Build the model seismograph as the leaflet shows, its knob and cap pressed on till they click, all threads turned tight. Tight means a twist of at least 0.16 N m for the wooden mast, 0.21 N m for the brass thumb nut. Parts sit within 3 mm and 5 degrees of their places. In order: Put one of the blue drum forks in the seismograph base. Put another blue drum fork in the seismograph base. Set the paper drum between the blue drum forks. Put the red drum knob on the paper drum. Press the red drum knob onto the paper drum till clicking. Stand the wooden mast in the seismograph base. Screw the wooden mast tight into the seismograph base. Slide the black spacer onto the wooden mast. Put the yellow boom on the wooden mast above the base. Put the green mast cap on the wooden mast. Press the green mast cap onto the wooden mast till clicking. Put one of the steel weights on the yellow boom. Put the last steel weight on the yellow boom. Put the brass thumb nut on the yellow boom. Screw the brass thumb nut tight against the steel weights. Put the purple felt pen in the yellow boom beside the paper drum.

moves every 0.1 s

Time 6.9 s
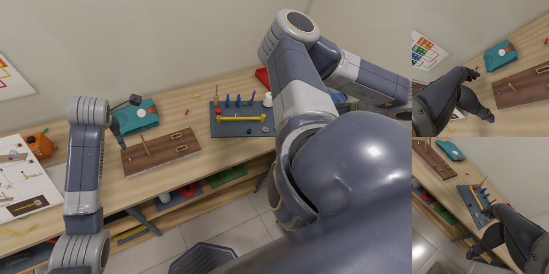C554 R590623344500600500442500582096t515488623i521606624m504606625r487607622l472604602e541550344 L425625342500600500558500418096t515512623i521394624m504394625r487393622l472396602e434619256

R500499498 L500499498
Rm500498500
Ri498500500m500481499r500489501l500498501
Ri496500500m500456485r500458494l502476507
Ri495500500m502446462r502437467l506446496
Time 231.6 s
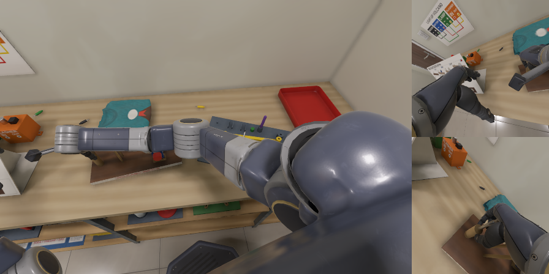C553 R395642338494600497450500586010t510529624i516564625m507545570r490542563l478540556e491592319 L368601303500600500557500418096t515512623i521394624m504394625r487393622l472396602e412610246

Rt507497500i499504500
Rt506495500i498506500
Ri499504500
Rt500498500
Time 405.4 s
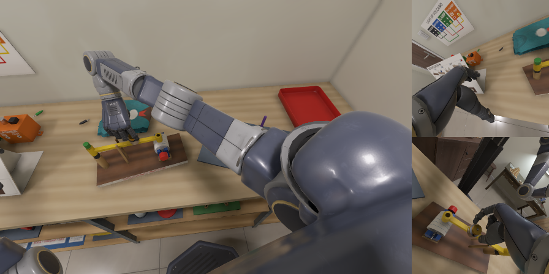C553 R438620343499600501530502405007t498530624i532561625m506544570r490540563l478540556e487566322 L371599301500600500558500418096t515512623i521394624m504394625r487393622l472396602e416608244

Rt508510499i494490498
Rt509506500
Rt509505500
Ri495494498
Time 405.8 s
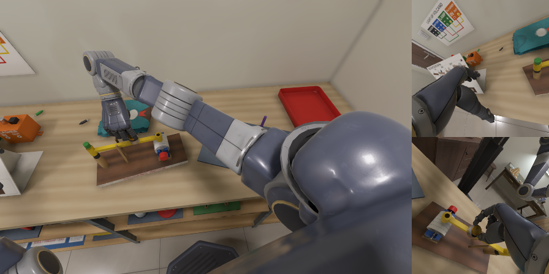C553 R438620343499600501531502405003t501533625i529558625m506544570r490540563l478540556e487566322 L371599301500600500558500418096t515512623i521394624m504394625r487393622l472396602e416608244

Rt510505499i494494498
Rt511505498i493494497
Rt512506498i494494497
Rt512507498i494494497
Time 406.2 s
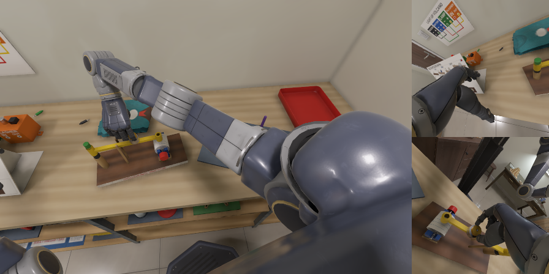C553 R435623345499600501530502405009t505529624i522561625m506544570r490540563l478540556e484569324 L368602303500600500557500418096t515512623i521394624m504394625r487393622l472396602e413611246

Rt511509498i495493498
Rt510510498i496493498
Rt505500500i497502500
Rt504497500i499504500
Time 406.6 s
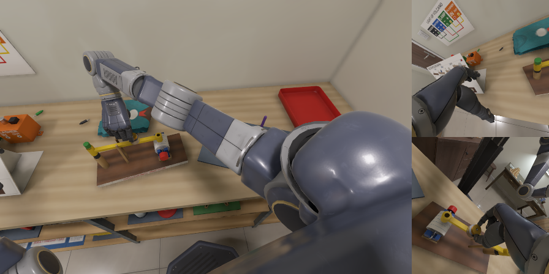C553 R435623345499600501530502405012t512527625i516564626m506544570r490540563l478540556e484569324 L368602303500600500557500418096t515512623i521394624m504394625r487393622l472396602e413611246

Rt503495500i500505500
Rt499496500i502504500
Rt492499500i508501500
Rt486504500i513496500
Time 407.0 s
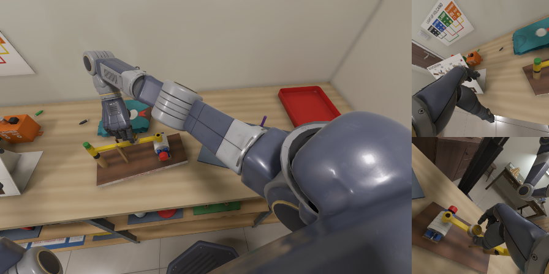C553 R438620343499600501530502405019t511523625i519569626m506544570r490540563l478540556e487566322 L371599301500600500558500418096t515512623i521394624m504394625r487393622l472396602e416608244

Rt486508500i514493500
Rt492509499i508492499
Rt500509499i500492499
Rt506510499i495490498
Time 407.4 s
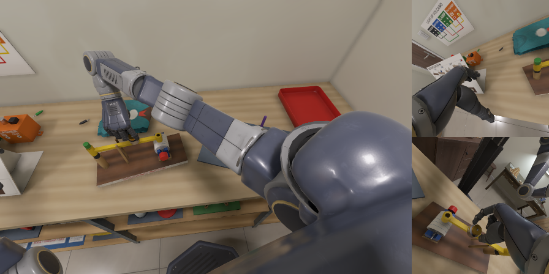C553 R438620343499600501530502405005t499532624i531560625m506544570r490540563l478540556e487566322 L371599301500600500558500418096t515512623i521394624m504394625r487393622l472396602e416608244

Rt508509500i494490498
Rt508505500i495493498
Rt509505500i495494498
Rt509505499i494494497
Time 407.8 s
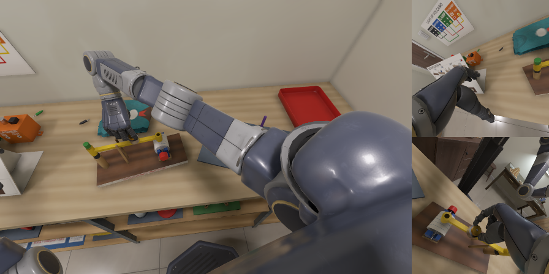C553 R438620343499600501531502405004t501533625i528558626m506544570r490540563l478540556e487566322 L371599301500600500558500418096t515512623i521394624m504394625r487393622l472396602e416608244

Rt510505499i494494497
Rt511506498i494494497
Rt512507498i494494497
Rt512508498i494494498
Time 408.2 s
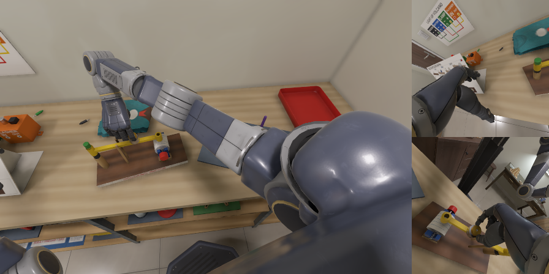C553 R435623345499600501530502405009t506529624i521561625m506544570r490540563l478540556e484569324 L368602303500600500557500418096t515512623i521394624m504394625r487393622l472396602e413611246

Rt511509498i495493498
hold
Rt504498500i498503500
Rt503495500i499505500
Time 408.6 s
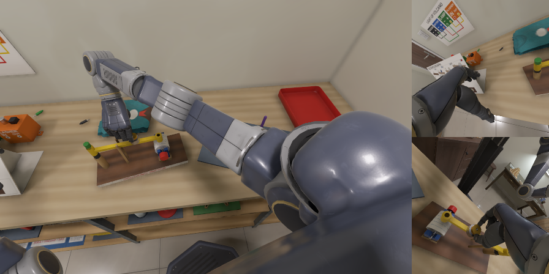C553 R435623345498600501530502405012t512527625i515564626m506544570r490540563l478540556e484569324 L368602303500600500557500418096t515512623i521394624m504394625r487393622l472396602e413611246

Rt502495500i501505500
Rt496498500i506502500
Rt488502500i511498500
Rt485506500i514494500
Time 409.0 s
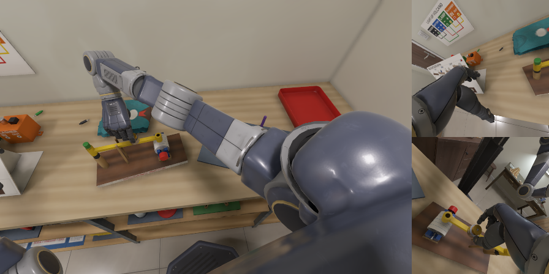C553 R438620343499600501530502405018t509523625i522568626m506544570r490540563l478540556e487566322 L371599301500600500558500418096t515512623i521394624m504394625r487393622l472396602e416608244

Rt488508500i510492500
Rt497509499i504492499
Rt504510499i497491498
Rt508510499i494490497
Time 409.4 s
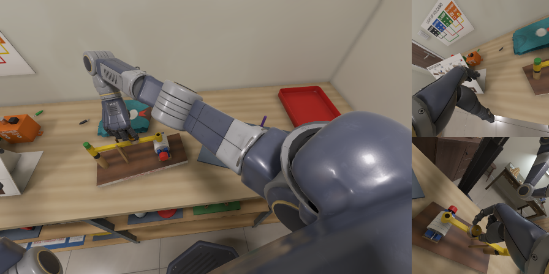C553 R435623345499600501530502405003t500534624i531558625m506544570r490540563l478540556e484569324 L368602303500600500557500418096t515512623i521394624m504394625r487393622l472396602e413611246

Rt509505500i495493498
Ri495494498
Rt509504500i495494498
Rt509505499i494494498
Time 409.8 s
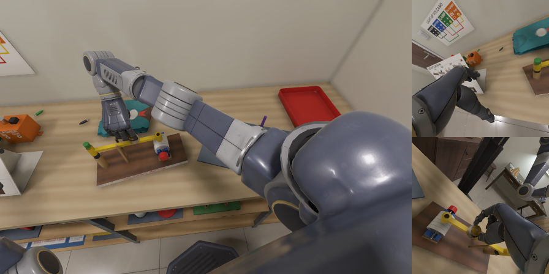C553 R438620343499600501531502405004t502532625i527559625m506544570r490540563l478540556e487566322 L371599301500600500558500418096t515512623i521394624m504394625r487393622l472396602e416608244

Rt511505498i494495497
Rt512506498i494495497
Rt512507498i494494497
Rt512508498i495493498
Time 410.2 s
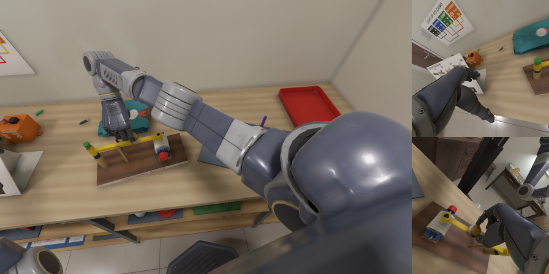C553 R435623345498600501530502405009t507529624i520562625m506544570r490540563l478540556e484569324 L368602303500600500557500418096t515512623i521394624m504394625r487393622l472396602e413611246

Ri496493498
Rt505499500i497502500
Rt504496500i499505500
Rt503495500i500506500
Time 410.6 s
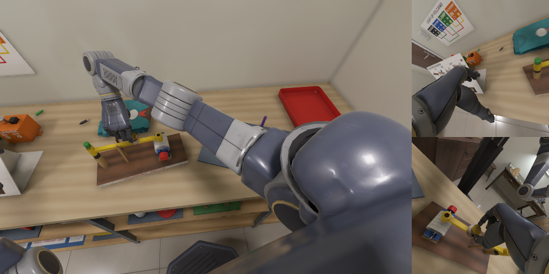C553 R435623345499600501530502405014t513526625i515565625m506544570r490540563l478540556e485569324 L368602303500600500557500418096t515512623i521394624m504394625r487393622l472396602e413611246

Rt498497500i504504500
Rt490500500i509500500
Rt485505500i513495500
Rt486508500i513492500
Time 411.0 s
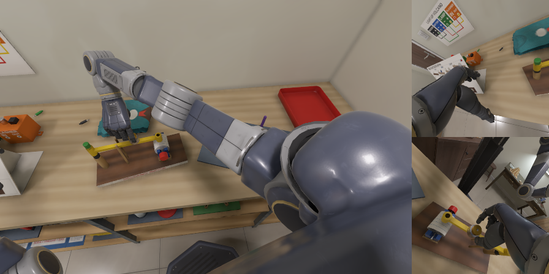C553 R438620343499600501530502405017t505524625i525567625m506544570r490540563l478540556e487566322 L371599301500600500558500418096t515512623i521394624m504394625r487393622l472396602e416608244

Rt494509500i507492500
Rt502509500i499492499
Rt507510499i494490498
Rt508509499i494490497
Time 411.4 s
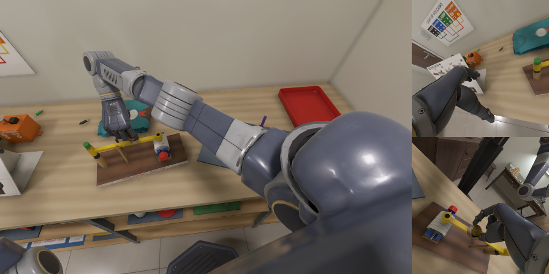C553 R438620343499600501530502405002t500534625i530558625m506544570r490540563l478540556e487566322 L371599301500600500558500418096t515512623i521394624m504394625r487393622l472396602e416608244

Rt508505500i495493498
Rt509505500i495494498
Rt510504499i495495497
Rt511505498i494495497
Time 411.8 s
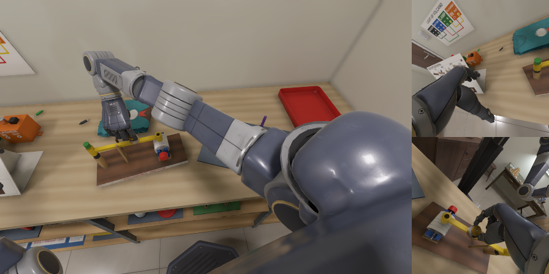C553 R438620343499600501531502405005t502532625i527559626m506544570r490540563l478540556e487566322 L371599301500600500558500418096t515512623i521394624m504394625r487393622l472396602e416608244

Rt512506498i494494497
Rt512507498i494494497
Rt511508498i495493498
Rt509510498i495492498
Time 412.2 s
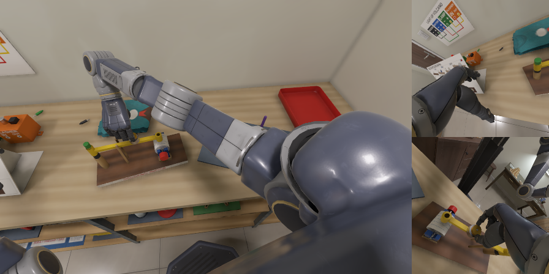C553 R435623345499600501530502405011t510528625i519563625m506544570r490540563l478540556e484569324 L368602303500600500557500418096t515512623i521394624m504394625r487393622l472396602e413611246

Rt507510498
Rt503498500i498503500
Rt502495500i500505500
Rt500495500i502505500
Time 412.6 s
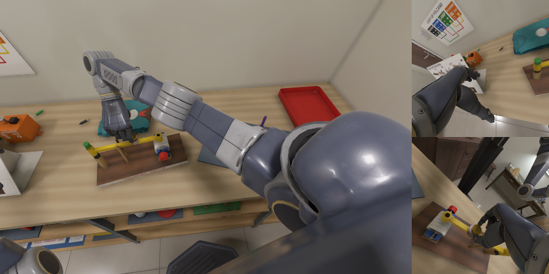C553 R438620343499600501531502405015t515525625i515566626m506544570r490540563l478540556e487566322 L371599301500600500558500418096t515512623i521394624m504394625r487393622l472396602e416608244

Rt493498500i507502500
Rt487503500i512497500
Rt485507500i514493500
Rt490508499i509492499
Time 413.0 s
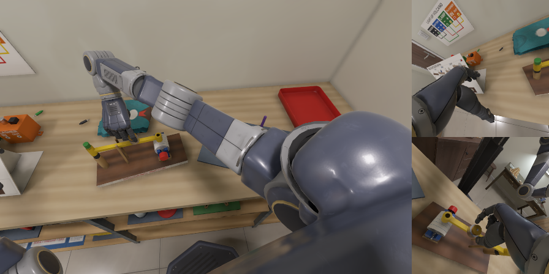C553 R438620343499600501530502405014t502525625i528565626m506544570r490540563l478540556e487566322 L371599301500600500558500418096t515512623i521394624m504394625r487393622l472396602e416608244

Rt498509499i502492499
Rt505510499i496491498
Rt508510500i494490498
Rt508505500i495494498
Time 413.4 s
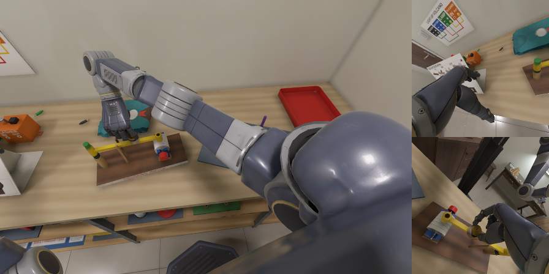C553 R438620343499600501530502405002t501534624i529557625m506544570r490540563l478540556e487566322 L371599301500600500558500418096t515512623i521394624m504394625r487393622l472396602e416608244

Rt508505500i495494498
Rt509504499i495495497
Rt510504499i494495498
Rt511505498i494495497
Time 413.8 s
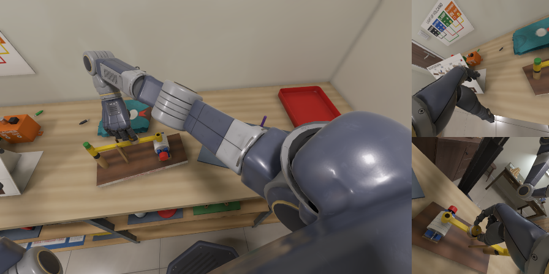C553 R438620343499600501531502405006t504531625i526560625m506544570r490540563l478540556e487566322 L371599301500600500558500418096t515512623i521394624m504394625r487393622l472396602e416608244

Rt511506498i494494497
Rt511508498i494493497
Rt510509498i495493498
Rt509510498
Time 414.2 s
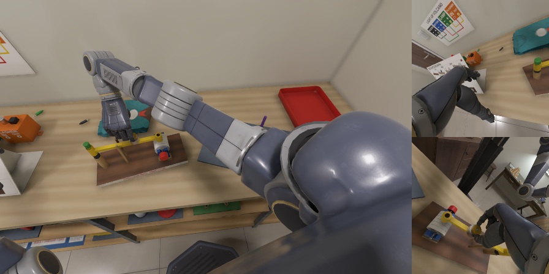C553 R435623345499600501530502405011t511527625i518563625m506544570r490540563l478540556e484569324 L368602303500600500557500418096t515512623i521394624m504394625r487393622l472396602e413611246

Rt503499500i497502500
Rt502496500i498505500
Rt501495500i500505500
Rt496497500i504503500
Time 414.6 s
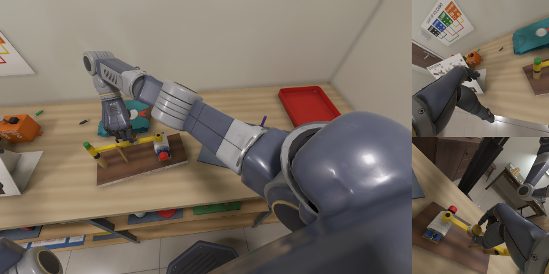C553 R438620343499600501530502405017t515524625i515568625m506544570r490540563l478540556e487566322 L371599301500600500558500418096t515512623i521394624m504394625r487393622l472396602e416608244

Rt489501500i510499500
Rt485506500i514494500
Rt487508500i512493500
Rt495508499i505492499
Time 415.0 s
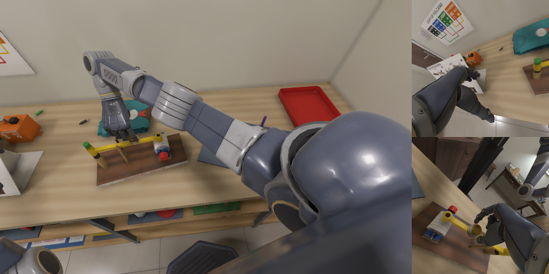C553 R435623345499600501530502405012t499527625i530564626m506544570r490540563l478540556e484569324 L368602303500600500557500418096t515512623i521394624m504394625r487393622l472396602e413611246

Rt503510499i498491498
Rt508511499i494490498
Rt509506500
Ri495494498
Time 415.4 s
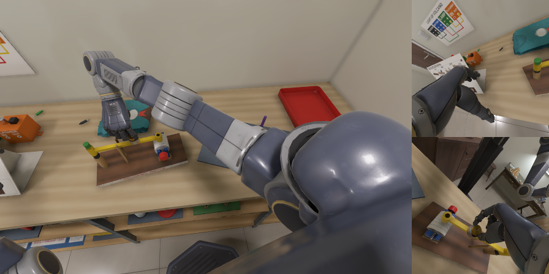C553 R435623345499600501530502405002t501534625i529558625m506544570r490540563l478540556e484569324 L368602303500600500557500418096t515512623i521394624m504394625r487393622l472396602e413611246

Rt508504500
Rt510504499i495494497
Rt511505498i494495497
Rt511506498i493495497
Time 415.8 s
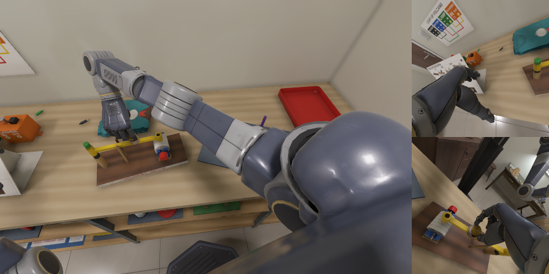C553 R438620343499600501531502405007t504531625i525560625m506544570r490540563l478540556e487566322 L371599301500600500558500418096t515512623i521394624m504394625r487393622l472396602e416608244

Rt511507498i493494498
Rt511508498i495493498
Rt510510498i496492498
Rt505500500i497501500
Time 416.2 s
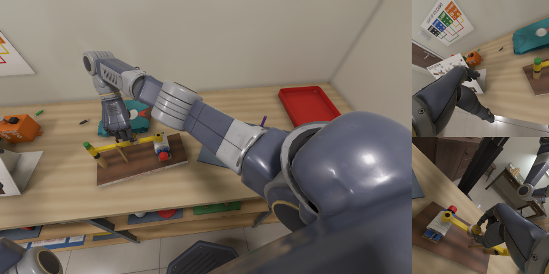C553 R435623345499600501530502405012t512527625i517564626m506544570r490540563l478540556e484569324 L368602303500600500557500418096t515512623i521394624m504394625r487393622l472396602e413611246

Rt503497500i498503500
Rt502495500i500505500
Rt499497500i503504500
Rt492500500i508501500
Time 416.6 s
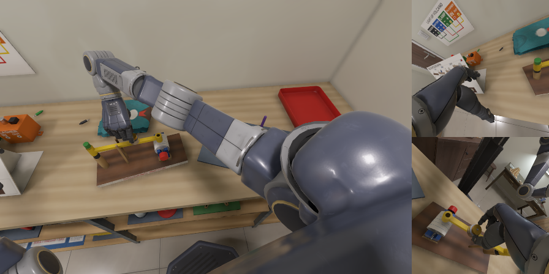C553 R438620343499600501530502405018t514523625i516568626m506544570r490540563l478540556e487566322 L371599301500600500558500418096t515512623i521394624m504394625r487393622l472396602e416608244

Rt486504500i513496500
Rt485507500i513493500
Rt492508499i508492499
Rt500509499i500492499
